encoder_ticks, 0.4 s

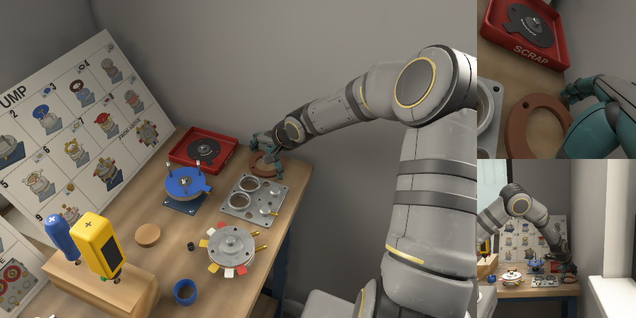R joints 87 44 35 103 -41 6 7, 374 -397 10, 2 -1 -100, 82 -57 2, 81, tips 13 -18 99, 18 97 100, 4 97 101. Torso joints 573. Base. Camera 143 204 638, 33 -64 -69, -90 -43 -3
3032,2554,2443,3220,1576,2115,2130,81,13,-18,99,18,97,100,4,97,101,573,0,0,2048

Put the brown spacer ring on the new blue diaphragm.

3032,2554,2443,3220,1576,2115,2131,76,13,-6,104,18,80,105,4,82,105,573,0,0,2048
